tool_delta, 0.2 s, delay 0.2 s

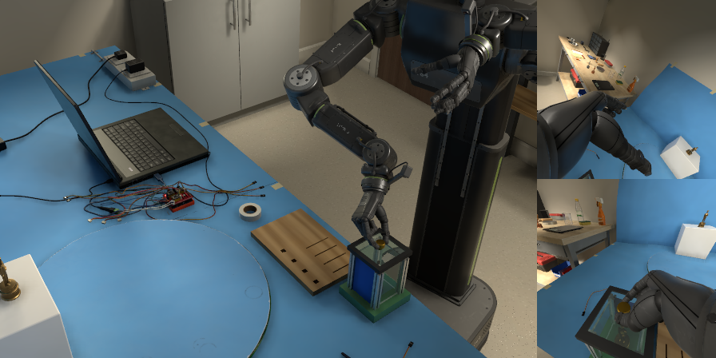R 250 968 1071, 37 79 -49, -80 1 -59, 8, tips 13 26 104, 13 53 105, 6 38 52, -8 35 47, -18 36 43. L 295 570 1068, -92 36 -14, -19 -12 97, 81, tips 13 10 103, 18 -89 104, 3 -89 105, -11 -90 102, -24 -88 86. Base. Camera 1142, 0 59 80, 100 0 0

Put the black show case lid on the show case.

R495499510499499500492t501514496i502487496m500500500r500499500l500500500 L500500500500500500500 B500500500
